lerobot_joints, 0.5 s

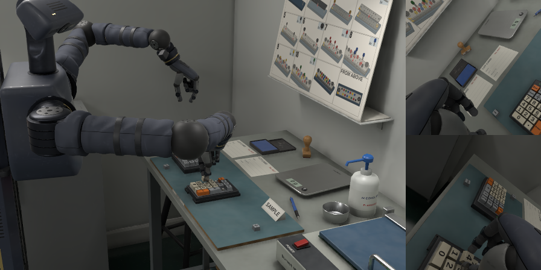R joints 91 25 -102 88 115 -52 -43, 503 4 61, -2 -7 -100, -11 99 -7, 5, tips 15 32 125, 16 60 125, 7 44 72, -10 41 64, -22 39 58. L joints 135 68 -125 115 89 -63 35, 502 298 221, -8 2 -100, -97 21 8, 11, tips 15 -28 125, 15 -65 126, 6 -44 74, -10 -40 66, -21 -39 59. Torso joints 578. Base. Camera 142 -1485 793, 21 91 -36, 97 -23 1
{"right_j1.pos": 90.7, "right_j2.pos": 24.9, "right_j3.pos": -102.5, "right_j4.pos": 88.0, "right_j5.pos": 114.8, "right_j6.pos": -52.4, "right_j7.pos": -42.7, "right_grip.pos": 6, "right_thumb_x.pos": 15.0, "right_thumb_y.pos": 31.8, "right_thumb_z.pos": 124.8, "right_index_x.pos": 15.5, "right_index_y.pos": 60.3, "right_index_z.pos": 125.3, "right_middle_x.pos": 6.7, "right_middle_y.pos": 44.0, "right_middle_z.pos": 72.5, "right_ring_x.pos": -9.6, "right_ring_y.pos": 40.8, "right_ring_z.pos": 64.3, "right_little_x.pos": -21.6, "right_little_y.pos": 39.5, "right_little_z.pos": 58.3, "left_j1.pos": 134.5, "left_j2.pos": 67.8, "left_j3.pos": -124.5, "left_j4.pos": 115.4, "left_j5.pos": 89.1, "left_j6.pos": -63.2, "left_j7.pos": 34.9, "left_grip.pos": 12, "left_thumb_x.pos": 14.8, "left_thumb_y.pos": -28.4, "left_thumb_z.pos": 124.8, "left_index_x.pos": 15.2, "left_index_y.pos": -65.4, "left_index_z.pos": 125.5, "left_middle_x.pos": 5.8, "left_middle_y.pos": -43.5, "left_middle_z.pos": 74.1, "left_ring_x.pos": -10.1, "left_ring_y.pos": -40.2, "left_ring_z.pos": 65.6, "left_little_x.pos": -21.2, "left_little_y.pos": -39.2, "left_little_z.pos": 59.2, "t1.pos": 577.5, "forward.pos": 0.0, "left.pos": 0.0, "turn_left.pos": 0.0}

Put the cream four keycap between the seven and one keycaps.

{"right_j1.pos": 90.2, "right_j2.pos": 24.4, "right_j3.pos": -102.6, "right_j4.pos": 87.7, "right_j5.pos": 114.4, "right_j6.pos": -52.6, "right_j7.pos": -43.7, "right_grip.pos": 3, "right_thumb_x.pos": 15.0, "right_thumb_y.pos": 33.1, "right_thumb_z.pos": 124.1, "right_index_x.pos": 15.5, "right_index_y.pos": 59.3, "right_index_z.pos": 125.5, "right_middle_x.pos": 6.7, "right_middle_y.pos": 43.9, "right_middle_z.pos": 72.9, "right_ring_x.pos": -9.6, "right_ring_y.pos": 40.9, "right_ring_z.pos": 64.2, "right_little_x.pos": -21.3, "right_little_y.pos": 39.4, "right_little_z.pos": 58.9, "left_j1.pos": 134.5, "left_j2.pos": 67.8, "left_j3.pos": -124.5, "left_j4.pos": 115.3, "left_j5.pos": 89.2, "left_j6.pos": -63.2, "left_j7.pos": 34.9, "left_grip.pos": 11, "left_thumb_x.pos": 15.2, "left_thumb_y.pos": -27.9, "left_thumb_z.pos": 124.7, "left_index_x.pos": 14.9, "left_index_y.pos": -65.2, "left_index_z.pos": 125.5, "left_middle_x.pos": 5.6, "left_middle_y.pos": -43.6, "left_middle_z.pos": 74.2, "left_ring_x.pos": -10.1, "left_ring_y.pos": -40.2, "left_ring_z.pos": 65.5, "left_little_x.pos": -21.7, "left_little_y.pos": -39.1, "left_little_z.pos": 59.3, "t1.pos": 577.5, "forward.pos": 0.0, "left.pos": 0.0, "turn_left.pos": 0.0}
